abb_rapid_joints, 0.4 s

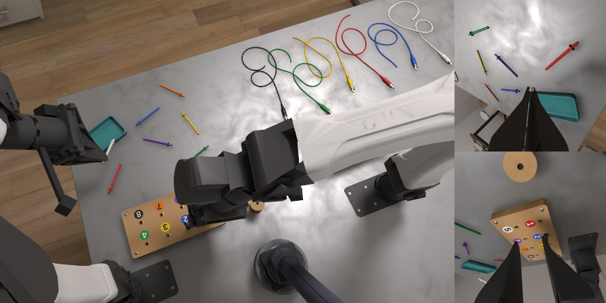R joints 78 9 105 41 92 -4, 145 66 81, 12 41 -90, -99 16 -6, 30. L joints -8 1 116 59 59 -14, 316 257 84, 14 -50 -85, 17 86 -48, 3. Camera 29 104 667, 34 -14 -93, -36 -93 1
T_ROB_R: MoveAbsJ [78.3,9.4,104.5,40.9,91.8,-3.8], vmax, fine, tool0;
T_ROB_R: g_MoveTo 30.4;
T_ROB_L: MoveAbsJ [-8.1,1.1,115.6,58.6,58.9,-14.3], vmax, fine, tool0;
T_ROB_L: g_MoveTo 3.5;

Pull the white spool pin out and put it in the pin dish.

T_ROB_R: g_MoveTo 30.5;
T_ROB_L: MoveAbsJ [-7.9,1.4,116.0,53.0,58.9,-27.8], vmax, fine, tool0;
T_ROB_L: g_MoveTo 0.0;
